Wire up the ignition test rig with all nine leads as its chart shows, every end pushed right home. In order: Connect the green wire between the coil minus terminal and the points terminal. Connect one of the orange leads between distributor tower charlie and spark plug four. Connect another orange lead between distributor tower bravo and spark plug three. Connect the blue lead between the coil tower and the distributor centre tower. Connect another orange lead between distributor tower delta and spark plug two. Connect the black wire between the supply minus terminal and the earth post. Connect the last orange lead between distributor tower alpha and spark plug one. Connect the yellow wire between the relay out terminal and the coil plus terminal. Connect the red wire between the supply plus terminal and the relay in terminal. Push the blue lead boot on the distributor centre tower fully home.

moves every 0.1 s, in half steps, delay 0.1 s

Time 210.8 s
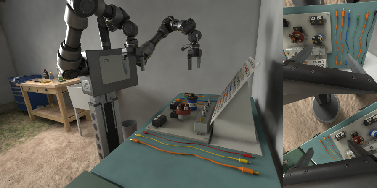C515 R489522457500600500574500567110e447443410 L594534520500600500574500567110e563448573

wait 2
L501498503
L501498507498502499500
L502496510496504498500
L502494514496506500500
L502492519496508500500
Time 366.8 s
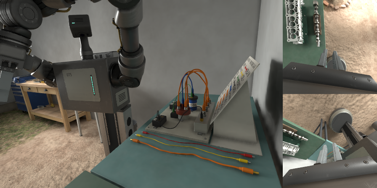C515 R361518365535592515463499593018e323455421 L413518337472592472430500572018e495453360

B500500575
B500500579
B500500580
R502500501 L502500501 B500500582
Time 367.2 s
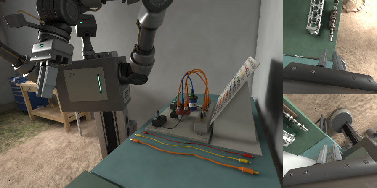C515 R385518351531592522443499582018e335455398 L442518336478592467416500555018e517453376

B500500584
B500500585
R502498501 B500500586
B500500585
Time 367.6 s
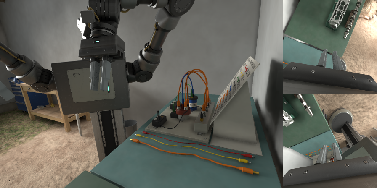C515 R414519343525592529425499566018e355455375 L474519342487592463405500532018e537453400

L501498503 B500500583
R497500501 B500500582
B500500579
B500500576
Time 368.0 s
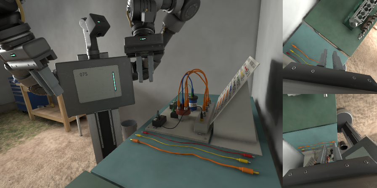C515 R446518342516592534411499545018e381455359 L504518357497592461400500508018e550453428

L498500499 B500500575
B500500570
B500500564
B500500557
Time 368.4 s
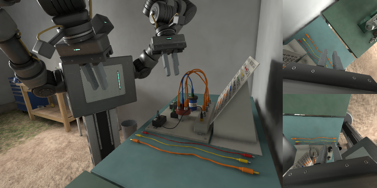C515 R473519348508592537403499524018e405455350 L526518375506592461401500485018e555453454

B500500553
B500500546
R498500499 L498500499 B500500540
B500500533
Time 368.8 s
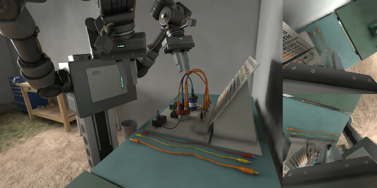C515 R491518356503593538400499509018e424455347 L539518391512592462405500470018e556453474

B500500526
R496500498 B500500519
L497498497 B500500512
hold
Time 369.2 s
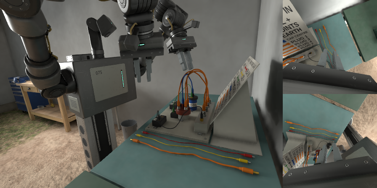C515 R500519361499593538400499500018e434455347 L545518400515592463407500462018e555453484

hold
R496500505500498500508 L503500497500498500508 B500500500
R483504538501488498500 L529502485496490498500
R468510575503478499500 L558504469493482497500
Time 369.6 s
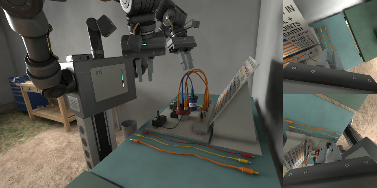C515 R500519362499592538400499499018e434455347 L546518400515592464408500461021e554453485

R457518599504472500500 L577512456490478493500
R454528606504470500500 L580522451490476493500
R457544608504466500500 L578536445490476493500
R463558604504466502500e530530487 L572550443490476493500
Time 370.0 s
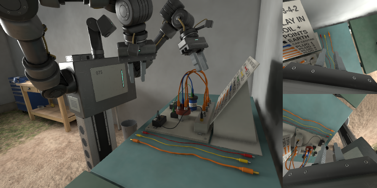C515 R492522380493592539402500481026e431459342 L559521393524589461414500448026e556457479

R473572598504464502500 L562566440490476493500
R483584591504462502500 L553580441491476491500e506544434
R492594575505460502500 L540590441491476491500e502548428
R498604563505460502500 L527600440491476491500e500558423
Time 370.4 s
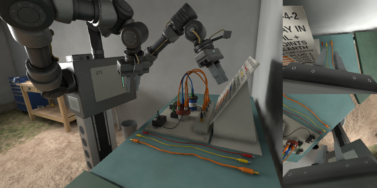C515 R486536400482591537410500457026e441466341 L573533381534585461424500435026e559465467

R505612551504460502500 L518610442491476491500e497566420
R510614540502460501500 L511614448492478490500
R514618528502460501500 L503618455492478490500
R513618519502462501500 L500618462493480492500
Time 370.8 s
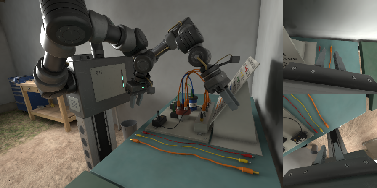C515 R487558411470590532426499433026e460476347 L577555369545581463436500423026e558478451

R508612510502466501500 L498614471494484493500
R503602508502472501500e554554536 L499608478496486494500
R496586509500482500500 L500594485495490496500
R488568512499490497500 L501578489
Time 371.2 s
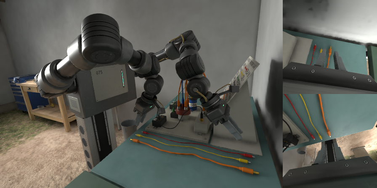C515 R489582414462589525445500417026e474489356 L578578363554577466446501416026e555495438

R483544514 L503554493499498497500
R481530513 L505540494e492526488
R484518510500500500500 L505524494
R490510507 L502514496
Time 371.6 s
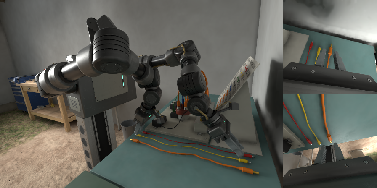C515 R486593416461589523448500414026e478496357 L579591361556576467449500414026e554505433

R496504505 L501506498
R498502504
R499500502
hold
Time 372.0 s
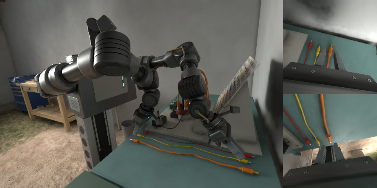C515 R485594417461589523449500414026e479498357 L579593360556576467449500414026e554506433

hold
R494516504510500516500 L507516490497502497500
R489532506520502533500 L515534482494502493500e502542495
R487540505523502537500 L518548480495502491500e502558495
R492538503519500531500 L518544484494502493500
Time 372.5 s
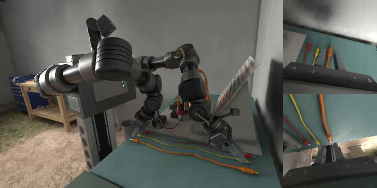C515 R483597418452583529448500414026e480504357 L580596359557574465448500415026e554510432

R493534506513500519500 L509538491495502496500
R494530504507500510500 L502528496
R496522500 L498522499
R500516500500500500474 L500516500501500498474e503520499
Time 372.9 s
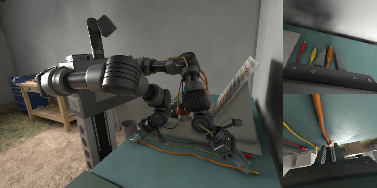C515 R482604419440571537448500415026e483514359 L583604356559571463447500415026e554518431

hold
hold
L502502501500500500500
hold
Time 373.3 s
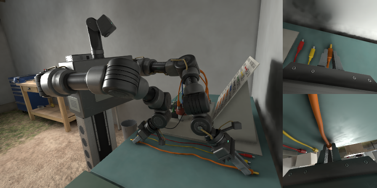C515 R482606418440570537448500415015e483516359 L582606356560571463447500415015e554521431

hold
hold
hold
R504466500496502494500 L491466509507498510500
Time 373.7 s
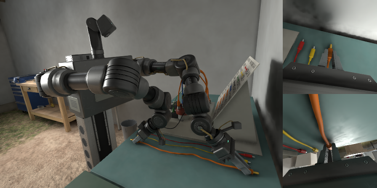C515 R482606418439571537448500415014e483515360 L583606356560571463447500415014e554521431

R510426498492504488500 L478428519512494521500
R511402494487504481500 L462398525517490530500
R511398494486506478500e466402482 L447394529520488538500
R515400491483508475500e461398489 L438396531522484543500
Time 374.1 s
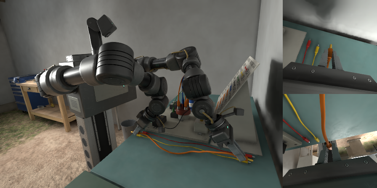C515 R484591418448579533446500416014e480505356 L578592360550582472451500413014e555511433

R518402489481508474500e459398494 L431400535524482548500e469414497
R520402485480508471500e455398502 L423400535525480551500e451402493
R521404483478508470500 L418398531522480552500e442402491
R522402481477508470500 L415394527520476553500e439412494
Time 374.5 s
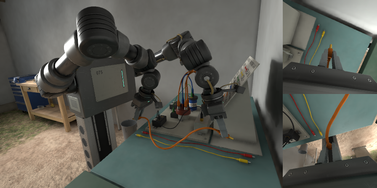C515 R488571415467591525441500419014e471484354 L564572367522597490463499407014e550494433

R523402479476508471500 L419396524516474551500e443426494
R527404475476508471500 L425396516514474550500e446444493
R529406469474510471500 L429398507513472550500e451458493
R532408464472510470500 L435400497508468550500e463472494
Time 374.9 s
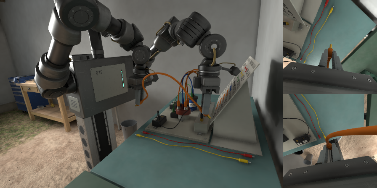C515 R493551410489599510436500423014e460464359 L548551370487599501480499402014e539478432

R532412459472510470500 L445404490505464546500e480480500
R536416455472510470500 L459410479502462545500e495492502
R540420450470510469500 L475416469499460541500e508500506
R542430447469510471500 L494428460496456538500e520514505
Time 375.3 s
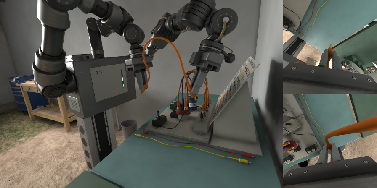C515 R500533402510599490430500428014e448448367 L538532367457590496506499400014e534474432

R544438443469510471500 L509436451493452534500e529520504
R543452440469510472500 L526450444491450529500e524530496
R543460438467510472500 L539462439491448524500
R541472439468510474500 L551476437492446518500
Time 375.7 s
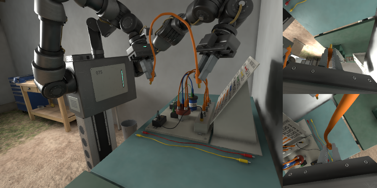C515 R509521390528590468425500433014e441441375 L541520357443578475539500408014e538477432

R537480442470508475500 L557484438492444514500
R531488451472508479500 L558490445492448507500e505526489
R525492461478506481500 L551496455494456504500e508516497
R517494473484506486500 L540496470497468503500e506508501
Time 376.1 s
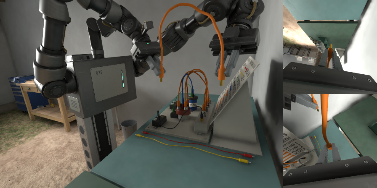C515 R516517379540576449421500438014e443440381 L552517346450572452570500428014e539485429

R509496484490504493500 L526498481497478501500e504504500
R503500493495502498500 L513498491
R501500498 L503500497500496500500
hold
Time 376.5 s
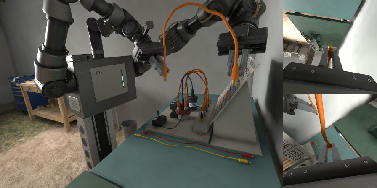C515 R518517376542571444420500440014e445440383 L557517342456570444579500438014e540486429

hold
hold
B500500505
B500500515
B500500526
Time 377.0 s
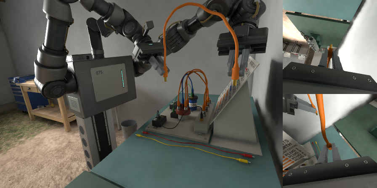C515 R519517377543571444421500439014e445440383 L557517343457571444579500439014e540486429

R503500503 B500500536
L505498504 B500500546
B500500555
R501500503 B500500561
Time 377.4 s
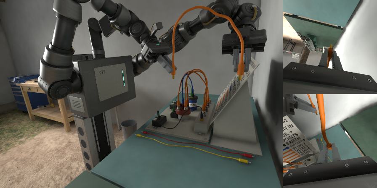C515 R529517387549571450428500430014e454440385 L571517359464571439586500449014e543486440

L501500503 B500500568
B500500574
R500498504 B500500577
B500500580
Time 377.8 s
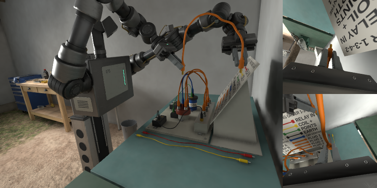C515 R543517409558571461444500417014e469440391 L591517390477571433595500468014e546486463

B500500580
R498500499501498498500 L497498501 B500500581
B500500579
B500500575
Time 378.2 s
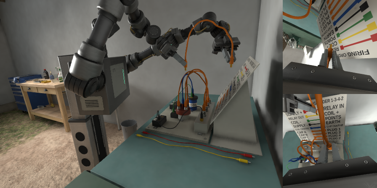C515 R553517437567571476466500406014e486440402 L604517430493570429600500491014e544486490

B500500572
B500500564
R499498497 L499500497 B500500559
B500500550
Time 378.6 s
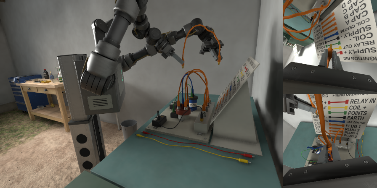C515 R557517463570571491486500401014e499440414 L608517466508570429599500512014e536486513

L500500496 B500500542
B500500531
R499500497 L500500496 B500500520
R500500496 B500500510
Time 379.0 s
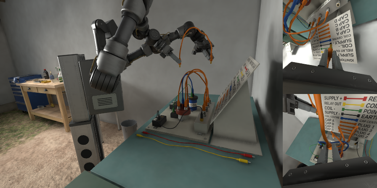C515 R556517477571571499498500400014e505440423 L607517486516570431597500523014e529486526

L499500493
hold
hold
hold
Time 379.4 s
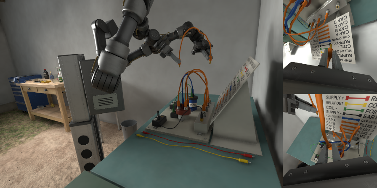C515 R556517478571571500499501400014e506440424 L606517487517571431597500524014e528486527

R500538500e495502522 L501538498
R500578496500502500500e506514540 L501578494e515538507
R501604494498502499500e526532554 L501608494500502500500e519552517
R503610497e540546556 L503610499e519556531
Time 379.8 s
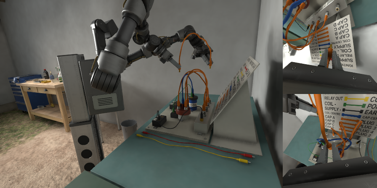C515 R556527477571570499498501400014e506441428 L606527486517570431597500524014e529490527

R501616498499502502500e544556562 L501616498502502501500e519568546
R498616499e548566564 L498614499e517580569
R498612499500500500500e553576562 L497608501e513584578
R499602502 L501598503e507574562
